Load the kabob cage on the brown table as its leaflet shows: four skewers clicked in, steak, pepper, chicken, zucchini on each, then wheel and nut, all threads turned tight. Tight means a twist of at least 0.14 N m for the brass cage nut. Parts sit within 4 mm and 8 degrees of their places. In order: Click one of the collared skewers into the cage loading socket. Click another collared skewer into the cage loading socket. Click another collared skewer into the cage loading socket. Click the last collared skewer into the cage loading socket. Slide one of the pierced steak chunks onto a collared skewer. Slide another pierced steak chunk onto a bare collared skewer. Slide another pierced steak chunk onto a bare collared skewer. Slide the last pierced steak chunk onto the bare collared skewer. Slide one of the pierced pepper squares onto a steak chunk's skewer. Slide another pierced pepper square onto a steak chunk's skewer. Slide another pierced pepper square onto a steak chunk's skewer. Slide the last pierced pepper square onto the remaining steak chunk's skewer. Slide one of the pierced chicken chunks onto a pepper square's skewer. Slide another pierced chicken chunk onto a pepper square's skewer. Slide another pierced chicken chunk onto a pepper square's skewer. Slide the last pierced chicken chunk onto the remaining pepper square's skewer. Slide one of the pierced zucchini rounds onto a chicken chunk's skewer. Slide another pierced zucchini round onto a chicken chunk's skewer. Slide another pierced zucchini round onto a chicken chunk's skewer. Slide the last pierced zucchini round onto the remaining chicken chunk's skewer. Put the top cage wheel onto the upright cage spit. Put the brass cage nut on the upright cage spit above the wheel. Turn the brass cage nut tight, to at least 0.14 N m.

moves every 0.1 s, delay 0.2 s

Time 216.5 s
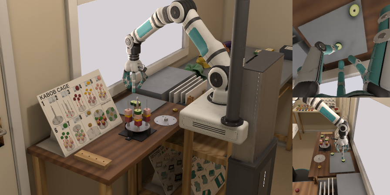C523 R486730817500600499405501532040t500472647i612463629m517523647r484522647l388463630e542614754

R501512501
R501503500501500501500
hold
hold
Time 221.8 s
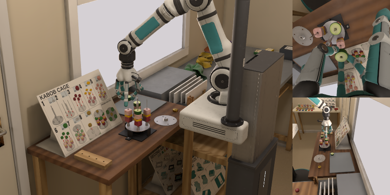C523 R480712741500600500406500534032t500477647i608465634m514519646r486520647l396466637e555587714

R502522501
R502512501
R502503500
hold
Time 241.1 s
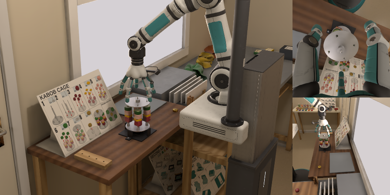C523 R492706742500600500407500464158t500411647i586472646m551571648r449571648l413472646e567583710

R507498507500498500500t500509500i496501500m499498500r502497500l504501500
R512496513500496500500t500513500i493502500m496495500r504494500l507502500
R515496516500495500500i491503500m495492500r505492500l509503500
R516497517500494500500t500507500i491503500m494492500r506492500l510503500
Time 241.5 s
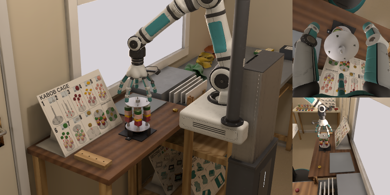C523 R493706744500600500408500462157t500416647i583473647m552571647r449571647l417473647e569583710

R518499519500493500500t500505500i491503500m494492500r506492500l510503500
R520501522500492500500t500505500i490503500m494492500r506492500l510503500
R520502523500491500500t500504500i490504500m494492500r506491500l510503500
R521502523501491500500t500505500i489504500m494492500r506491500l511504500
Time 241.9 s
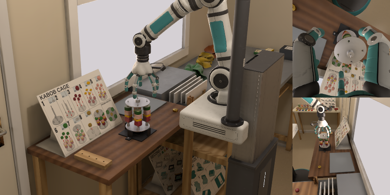C523 R500705752500600499412500453133t500426647i571477647m544561647r456560647l429477647e571582711

R521503523501492500500t500506500i489504500m494492500r507491500l511504500
R520503523500492500500t500507500i489503500m494491500r507491500l511504500
R520504523500492500500t500508500i489503500m494491500r507491500l511503500
R520505522501492500500t500508500i489503500m494491500r507491500l511503500
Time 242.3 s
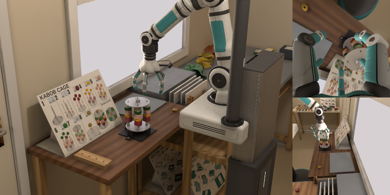C523 R509707762500600499419499442112t500433647i558481647m537551647r464549647l442481647e573582713

R520506522501492500500t500508500i489504500m493491500r507491500l511503500
R520506522500492499500t500508500i489504500m493491500r507491500l511504500
R520507522500492499500t500509500i489504500m493491500r507490500l511504500
R520508522501492500500t500510500i489504500m493491500r507490500l511504500
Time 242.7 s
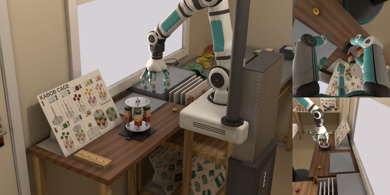C523 R517709772500600499427499432087t500443647i545485647m529540647r472539647l455485647e573583717

R519509522501492500500t500511500i489504500m493490500r507490500l511504500
R519509521501492500500t500511499i489504499m493490499r507491499l511504499
R519511520500492500500t500511499i494502499r504495499l506502499
R519513520500493500500t500511500i495502500m496495500r503495500l505502500
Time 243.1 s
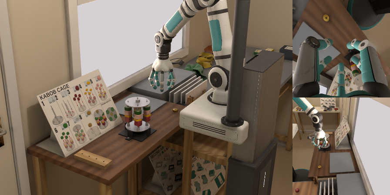C523 R525713782500600500436500423060t500456647i532490647m521529647r481527647l468490647e572584722

R518514520501493500500t500511500i497501500m497496500l503501500
R517514519501493500500t500503500i499500500m499498500r501498500l501500500
R516516517500493500500t500503499i493502498m496494498r504495498l506502498
R515518517500494500500t500502500i499500500m499499500r501500500l501500500
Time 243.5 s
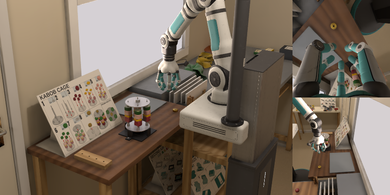C523 R533719791500600500445499416041t500469647i526492647m516522647r484522647l474492647e571586729

R514520515501494500500t500501500r501500500
R513521513501495500500t500503499i497501499m498497499r502498499l503501499
R511523510501496500500t500501500i501500500m501501500r499501500l499500500
R509524509501497500500t500501500i499500500m500500499r499500500l501500500
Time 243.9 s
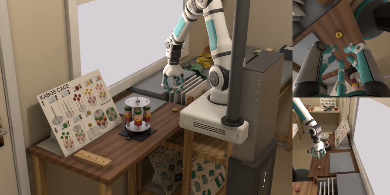C523 R539728798500600499454499411037t500471647i524492646m515520646r486520646l476492646e569590738

R506520506500498500500t500502499i497501499m499498499r501498499l503501499
R504516504500498500500m498497499
R503513502
R503511500t500501500
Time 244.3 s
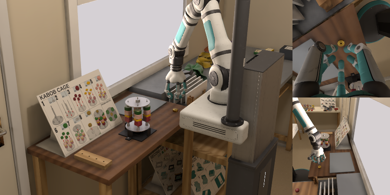C523 R542737802500600499457499410033t500473646i522493645m514519645r486519646l478493645e568595746

R502506499
hold
R500499499t500500501i505498502m503504502r497504502l495498502
hold
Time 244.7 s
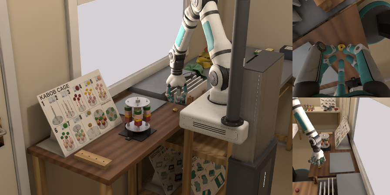C523 R542742802500600500458499409030t500474645i520494645m512517645r487517645l480494645e567596748

hold
hold
R501499499
hold
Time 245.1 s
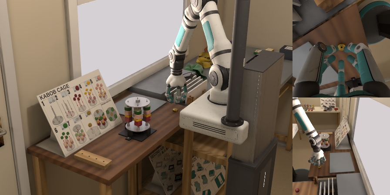C523 R542742802500600500458499409036t500474646i525492647m515521647r485521647l475492647e567596748

hold
R501509498
R501519498
R500524499
R500524499
R501520499
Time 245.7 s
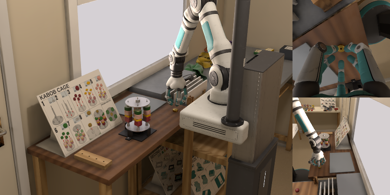C523 R542747802500600499458499409036t500474646i525492647m515521647r485521647l475492647e565600752

R501514499
R501507499
hold
hold
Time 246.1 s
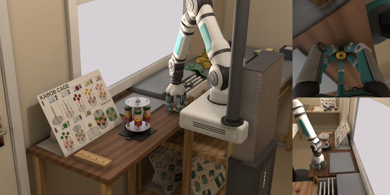C523 R542755801500600499458499409036t500474646i525492647m515521647r485521647l475492647e563604756

Rt500501500i498501500m499498500r501498500l502501500
Rt500504500i495502500m497496500r503495500l505502500
Rt500504500m497496500
Rt500504500i495502500m496495500r504495500l505502500
Rt500504500i495502500m496495500r504495500l505502500
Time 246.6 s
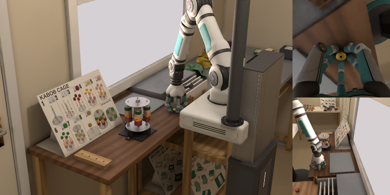C523 R542756801500600500458499409031t500476646i522493647m514519647r486519647l478493647e563604756

Rt500504501i497501500m496495500r501499500l501500500
Rt500501499i496501498m498497498r502497498l504501498
Rt500504497i492503495m495493495r505493495l509503495
R501498500t500506496i490503494m494491494r507490494l511504494
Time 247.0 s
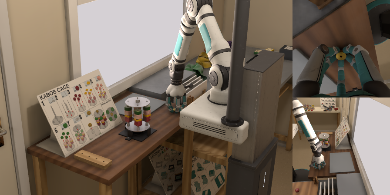C523 R542755801500600500458499409024t500479648i520494648m511515648r488516648l480493648e563604756

R501485500m494492495r506492495
R500469499
R499455497500498500500
R497448494500497500500
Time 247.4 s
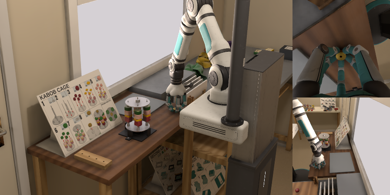C523 R542751802500600500458500409023t500480646i519494647m511515647r489515647l481493647e565600752

R494446491500495500500
R491447488500492499500
R487449483499489499500
R483452479499486500500
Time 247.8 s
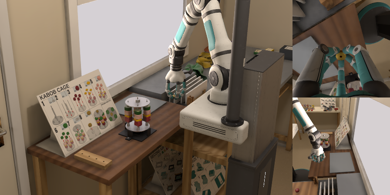C523 R540729799500600500464500407023t500480646i519494647m511515647r489515647l481493647e570589735

R480458476499484500500
R478465474499482500500
R477472472499481500500
R477478472500481500500
